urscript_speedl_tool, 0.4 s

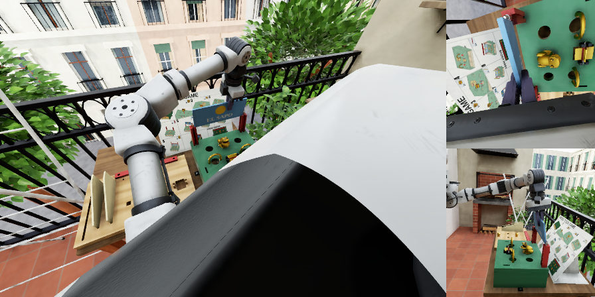R 25 349 581, -10 97 21, 37 23 -90, 5. Base. Camera 638, 0 73 68, 100 0 0

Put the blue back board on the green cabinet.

speedl(in_tool([0.000, -0.026, 0.014, -0.33, 0.00, 0.01]), a=5)
rq_move(255)
set_base([0.000, 0.000, 0.000])
